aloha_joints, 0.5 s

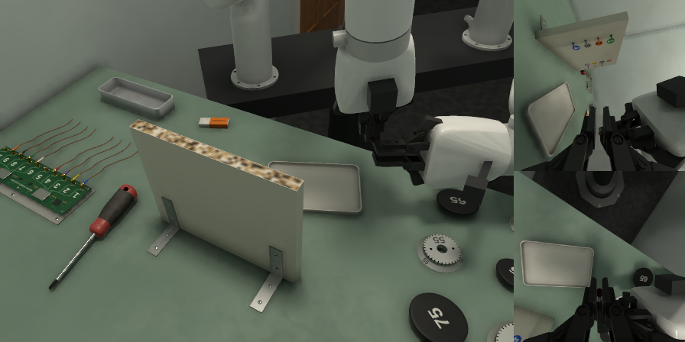R joints -143 -12 148 108 17 69 -172, 544 -232 937, -12 15 -98, 19 97 12, 7. L joints 25 61 8 66 94 73 -48, 593 -218 917, -21 -98 0, -17 4 98, 10. Camera 997 -475 1339, -70 10 -71, 20 98 -6
[0.430, 1.066, 0.144, 1.144, 1.647, 1.267, -0.842, 0.11, -2.499, -0.217, 2.584, 1.882, 0.292, 1.203, -2.995, 0.08]

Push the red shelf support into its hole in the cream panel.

[0.430, 1.066, 0.144, 1.144, 1.647, 1.267, -0.842, 0.11, -2.521, -0.241, 2.581, 1.860, 0.352, 1.203, -3.037, 0.00]
